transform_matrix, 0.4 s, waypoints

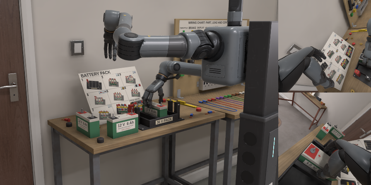R 460 75 97, 0 0 -100, 11 99 0, 59, tips 16 9 124, 27 84 125, 6 84 125, -16 83 122. L 577 263 363, 0 0 -100, -84 55 0, 75, tips 17 -1 124, 28 -92 125, 6 -92 125, -17 -92 121. Base. Camera -695 1298 538, 71 -67 -22, -69 -72 0
right matrix: -0.994 0.111 -0.004 0.460 0.111 0.994 0.000 0.075 0.004 -0.001 -1.000 0.097; gripper: 0.059; thumb: 0.016 0.009 0.124; index: 0.027 0.084 0.125; middle: 0.006 0.084 0.125; ring: -0.016 0.083 0.122
left matrix: -0.550 -0.835 0.000 0.577 -0.835 0.550 0.004 0.263 -0.003 0.002 -1.000 0.363; gripper: 0.075; thumb: 0.017 -0.001 0.124; index: 0.028 -0.092 0.125; middle: 0.006 -0.092 0.125; ring: -0.017 -0.092 0.121
base: 0.000 0.000 0.000

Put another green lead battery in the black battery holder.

right matrix: -0.994 0.111 -0.005 0.460 0.111 0.994 -0.001 0.073 0.005 -0.002 -1.000 0.115; gripper: 0.056; thumb: 0.017 0.010 0.124; index: 0.027 0.083 0.125; middle: 0.006 0.083 0.125; ring: -0.016 0.084 0.121
left matrix: -0.896 -0.444 0.002 0.570 -0.444 0.896 -0.001 0.343 -0.001 -0.002 -1.000 0.278; gripper: 0.058; thumb: 0.017 -0.009 0.124; index: 0.027 -0.087 0.125; middle: 0.006 -0.090 0.125
